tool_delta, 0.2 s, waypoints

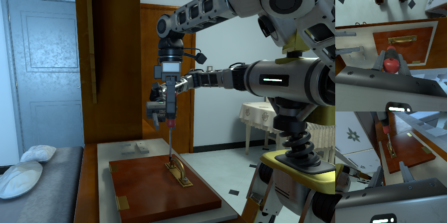R -8 184 762, 16 41 -90, -98 0 -17, 45. L 9 99 626, 0 100 -1, 0 -1 -100, 33. Base. Camera 298, 0 17 98, 100 0 0

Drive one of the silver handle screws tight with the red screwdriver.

R500500500500500500500 L499500499500500443467 B500500500
